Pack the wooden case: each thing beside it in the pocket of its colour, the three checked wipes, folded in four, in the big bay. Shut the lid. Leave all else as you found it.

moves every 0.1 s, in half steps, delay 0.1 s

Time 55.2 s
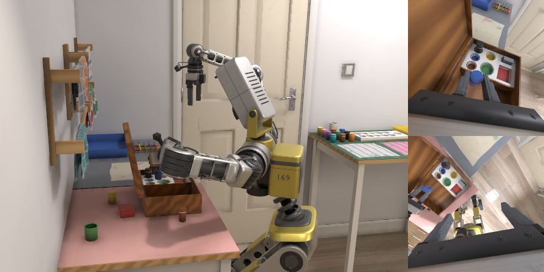C515 R489589724500600500526500597110e552561748 L454648674467565569590500543027e477601567

L458508573501480501500e459486590
L462510563500482503500
L471516547499486501500
L479520532500492500500
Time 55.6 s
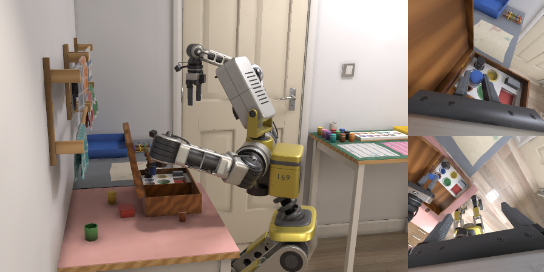C515 R489589724500600500526500597110e552561748 L446650689458564564584500555027e469599585

L485522519501496501500
L489524512
L493522507
L496518504
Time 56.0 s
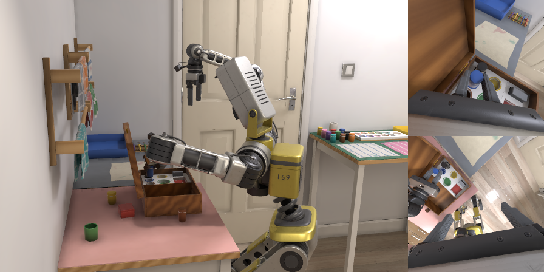C515 R489589724500600500526500597110e552561748 L443655693456564563582500557027e467603589

L499510501
L500506500
hold
hold
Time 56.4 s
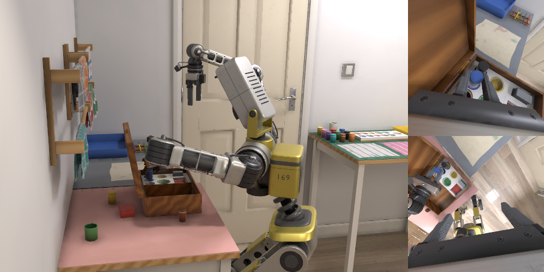C515 R489589724500600500526500597110e552561748 L443657694456564563582500557027e466604589

L500500500
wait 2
L499500501
L500502503
L500506503
L499508501
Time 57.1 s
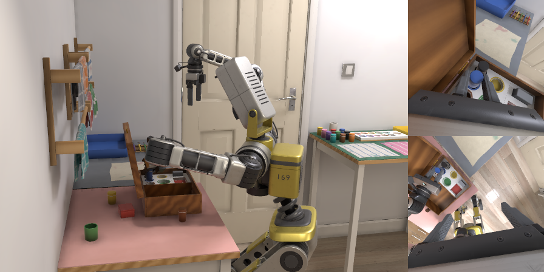C515 R489589724500600500526500597110e552561748 L443658694456564563582501557027e466605589

L499510501
L500512500
L500512500e500498503
L500510500e500498503
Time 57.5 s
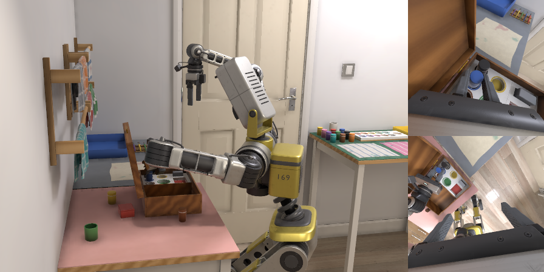C515 R489589724500600500526500597110e552561748 L443660694456564563582500557027e466606590

L500506500
hold
hold
hold
L500500500500498500510
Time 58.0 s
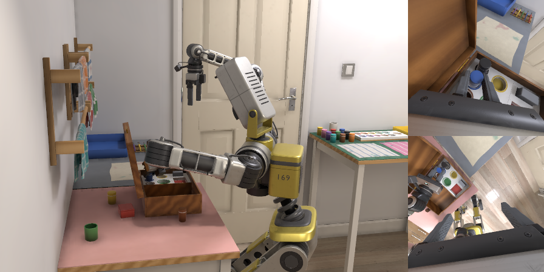C515 R489589724500600500526500597110e552561748 L443661694456564563582501557027e466606590

L500500500500498500507
hold
hold
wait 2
L503492497
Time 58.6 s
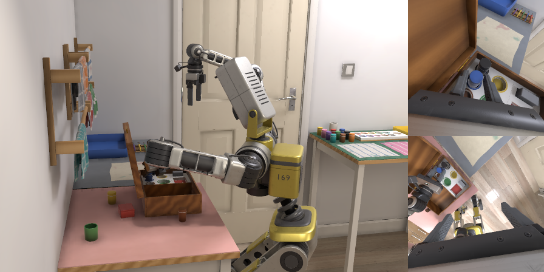C515 R489589724500600500526500597110e552561748 L443661694455564562582501558034e466606590

L505484494
L507476490500502500500
L509472484499504499503
L517470472499508499500
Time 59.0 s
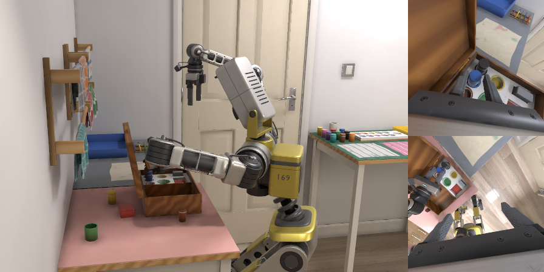C515 R489589724500600500526500597110e552561748 L444656692456564563582501557036e467603587

L525472461499510499507
L533478446499516499500
L539484433497520497506e540486420
L542490424497522497500e548494414
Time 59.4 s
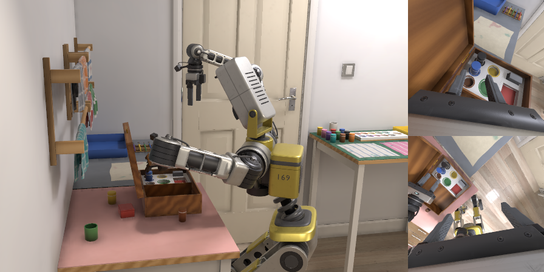C515 R489589724500600500526500597110e552561748 L451651680464566567588500547049e474600573

L540494420497522497500e554508408
L534498415499520499500e561524407
L527500411499516499500
L520504407499512499500
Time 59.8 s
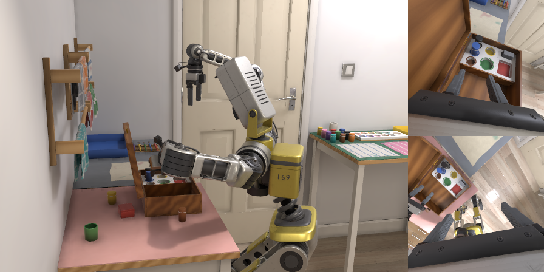C515 R489589724500600500526500597110e552561748 L458650662475567570594500534049e487605553

L516508406499510499500
L516508406499508499500
L513508406499508499500
L509510408499508501500
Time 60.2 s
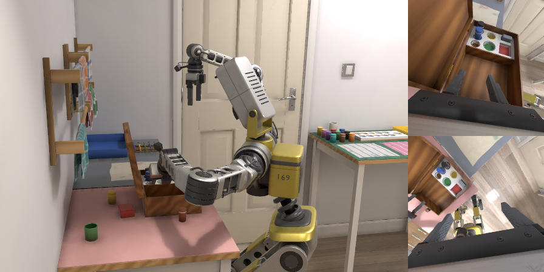C515 R489589724500600500526500597110e552561748 L462651641480567572596499528049e505619537

L503512411499508501500
L489512420499506499500
L473514432499504499500
L451520447500504500500
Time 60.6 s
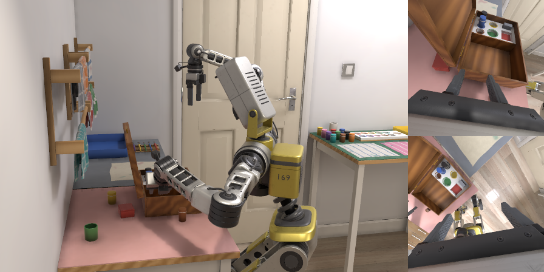C515 R489589724500600500526500597110e552561748 L459654624483566573597500523049e518628533

L433522461
L421524474503500500500
L416524483503500500500
L415524493501502501500
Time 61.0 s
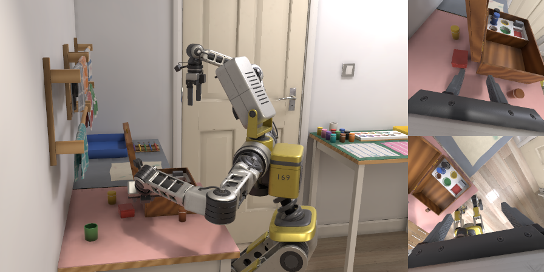C515 R489589724500600500526500597110e552561748 L443659618484565574598499522049e511624535

L415522504e432462533
L419524521500504500500
L425520535500506500500
L434522548500504500500
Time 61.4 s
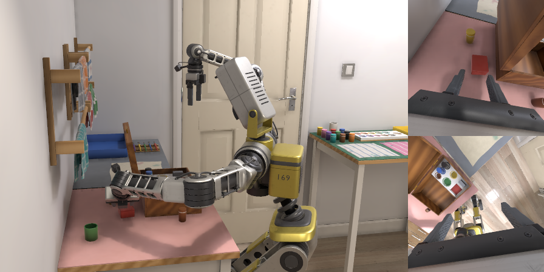C515 R489589724500600500526500597110e552561748 L425664622487565575598499518049e494617544

L442520555501504501500
L453516563
L468514568499502501500
L476512570
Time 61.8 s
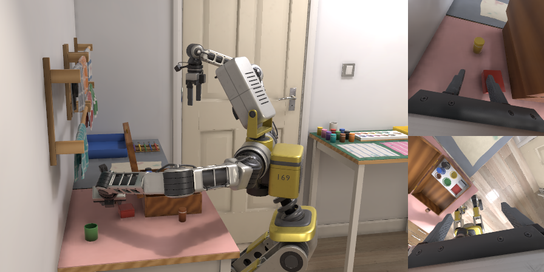C515 R489589724500600500526500597110e552561748 L415667636489564576599500515049e481616556

L482512567500500500500e463496547
L486510563e469496542
L490510556e472500539
L494510548e477502534
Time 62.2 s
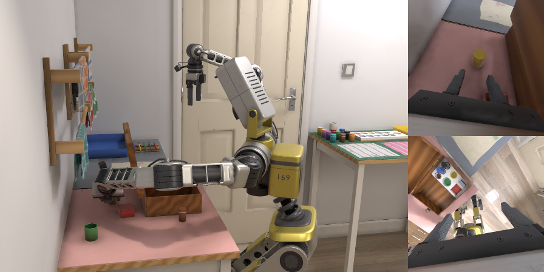C515 R489589724500600500526500597110e552561748 L412670649489565576599499515049e473615566

L495508541e482502529
L493508537e486500528
L493508534
L496508531
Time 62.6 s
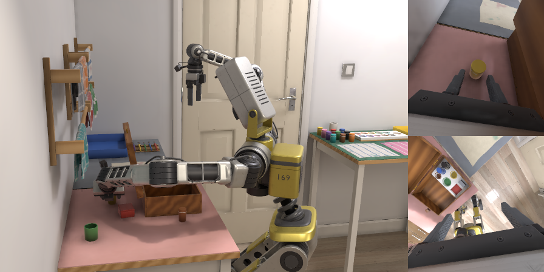C515 R489589724500600500526500597110e552562748 L411672658489564576599500515049e470616572

L498506526
L497504519
L498504511
L499502507
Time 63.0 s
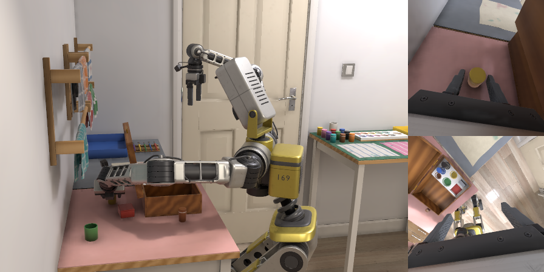C515 R489589724500600500526500597110e552561748 L410673662489564576599500515049e468616576

hold
hold
hold
L500500500500500500496
hold
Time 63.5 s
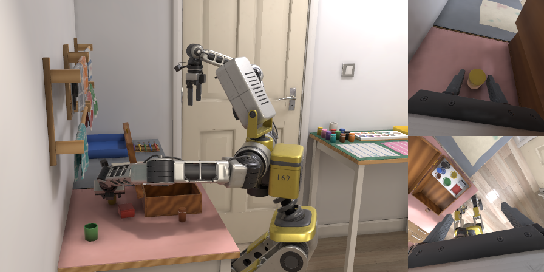C515 R489589724500600500526500597110e552561748 L410673663489564576599500515048e468616576

L500500500500500500496
hold
L500500500500500500496
hold
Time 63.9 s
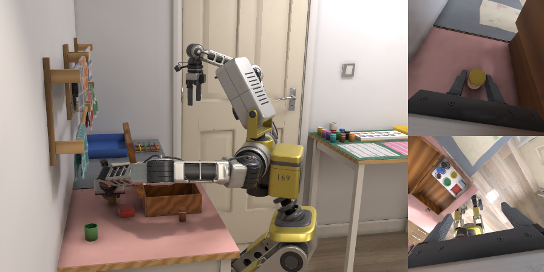C515 R489589724500600500526500597110e552561748 L410673663489564576599500515037e468616576

L500500500500500500496
hold
L500500500500500500496
hold
L500500500500500500496
L500500500500500500505
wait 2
L501496496
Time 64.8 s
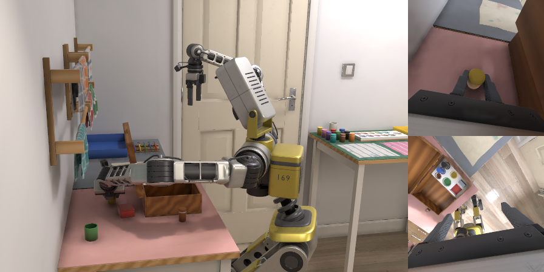C515 R489589724500600500526500597110e552561748 L410673663489564576599500515033e468616576

L501492490
L502486480
L501484469500498500500
L505484453
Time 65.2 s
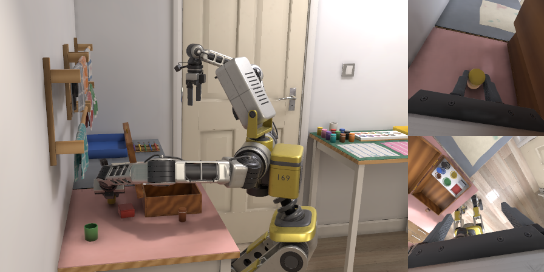C515 R489589724500600500526500597110e552561748 L410671659488564576599500516033e470615572

L510486439500496500500
L512490427500496500500
L512490422500496500500
L515490419500496500500
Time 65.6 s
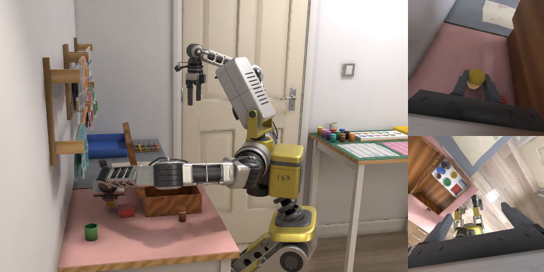C515 R489589724500600500526500597110e552561748 L413668643486564575598500519033e477615561

L518488419500496500500e547498445
L528488422500496500500e551496447
L535484429500496500500
L547478437
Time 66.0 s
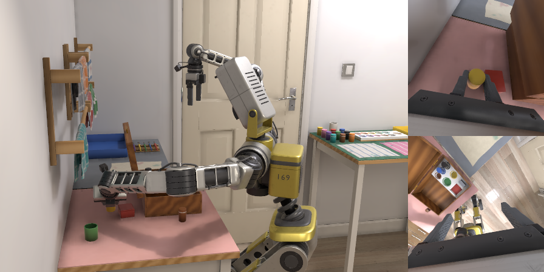C515 R489589724500600500526500597110e552561748 L418665626483564575597500522033e488615549

L558474445
L570472456
L575470465
L580468481500498500500
